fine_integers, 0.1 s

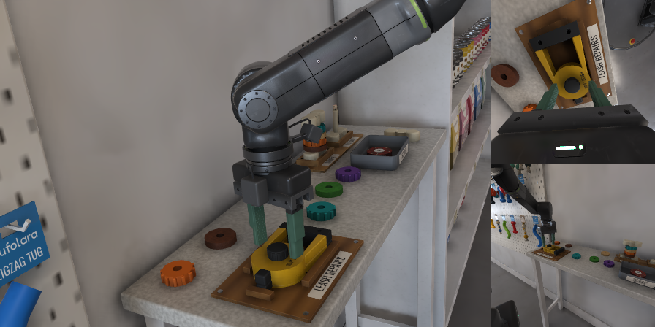R 430 308 59, -1 0 -100, -99 -11 1, 60. Base. Camera -70 715 416, 76 -56 -34, -62 -78 -11
42973,30752,5910,23391,-20907,-134,6044,0,0,0

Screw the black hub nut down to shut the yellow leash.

42988,30705,9839,23404,-20913,-140,6044,3,23,1
